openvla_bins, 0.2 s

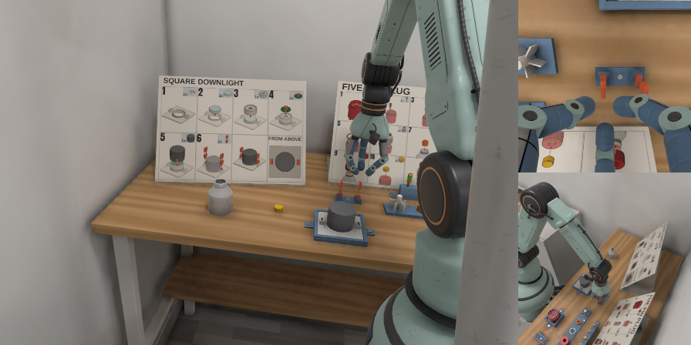R 266 -10 980, -5 90 43, -78 -30 55, 22, tips 0 -19 147, 16 9 146, -16 10 146. Base. Camera 497, 5 -90 -43

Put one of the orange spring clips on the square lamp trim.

127 135 129 128 128 128 39 128 128 128 128 128 128 128 128 128 128 128 128
